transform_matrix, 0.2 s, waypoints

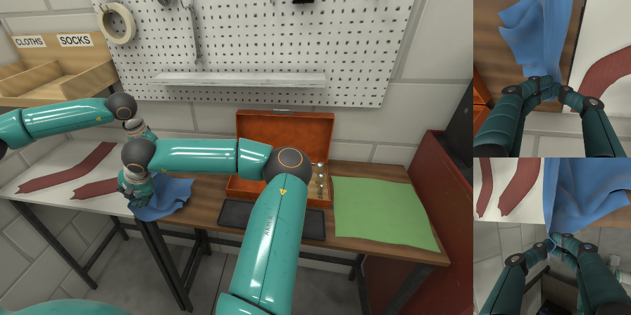R 453 117 113, 22 48 -85, 1 -87 -49, 0, tips 0 -6 147, 12 5 148, -12 4 147. L 607 116 114, 21 -4 -98, 5 100 -3, 0, tips 0 6 143, 12 -6 145, -12 -6 145. Base. Camera 45 -280 596, 78 18 -61, 17 -98 -7
right matrix: 0.975 0.013 0.220 0.453 -0.098 -0.871 0.482 0.117 0.198 -0.491 -0.848 0.113; gripper: 0.000; thumb: 0.000 -0.006 0.147; index: 0.012 0.005 0.148; middle: -0.012 0.004 0.147
left matrix: -0.977 0.052 0.208 0.607 0.045 0.998 -0.039 0.116 -0.210 -0.028 -0.977 0.114; gripper: 0.000; thumb: 0.000 0.006 0.143; index: 0.012 -0.006 0.145; middle: -0.012 -0.006 0.145
base: 0.000 0.000 0.000

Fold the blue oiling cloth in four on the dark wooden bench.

right matrix: 0.975 0.018 0.220 0.451 -0.093 -0.870 0.485 0.117 0.200 -0.493 -0.847 0.113; thumb: 0.000 0.017 0.134; index: 0.012 -0.013 0.139; middle: -0.012 -0.012 0.139
left matrix: -0.976 0.052 0.212 0.609 0.045 0.998 -0.038 0.117 -0.213 -0.028 -0.977 0.114; thumb: 0.000 -0.005 0.137; index: 0.012 0.004 0.141; middle: -0.012 0.003 0.140
